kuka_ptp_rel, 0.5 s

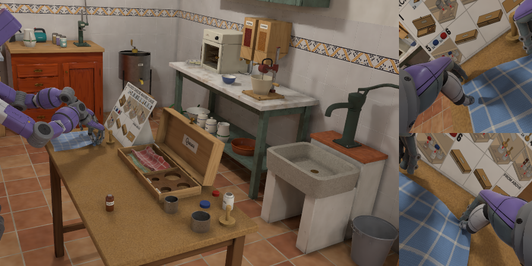R joints 77 21 -53 85 23 -77 48, 621 -74 15, -1 0 -100, 100 -2 -1, 0, tips 17 34 124, 21 46 124, 4 47 125, -13 47 121. L joints 72 22 -43 88 23 -78 38, 623 108 30, 0 0 -100, -100 3 0, 50, tips 15 -14 125, 21 -79 126, 4 -80 125, -12 -79 121. Torso joints 411. Base. Camera 41 -2084 877, 49 80 -35, 87 -49 8

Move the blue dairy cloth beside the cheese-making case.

L: PTP_REL {A1 0.84, A2 -0.66, A3 -1.80, A4 -3.24, A5 0.75, A6 2.74, A7 -1.05}
L: GRIP(50.5)
